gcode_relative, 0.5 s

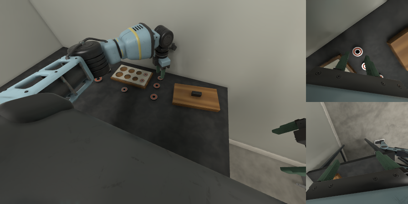R 395 -329 909, -1 0 -100, -100 0 1, 110. L 654 175 828, 0 0 -100, -68 -74 0, 46. Base. Head 23 57. Camera 192 27 1257, 50 21 -84, 39 -92 0

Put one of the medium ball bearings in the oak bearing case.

T2 G91 G1 X0.5 Y-2.1 Z-7.9
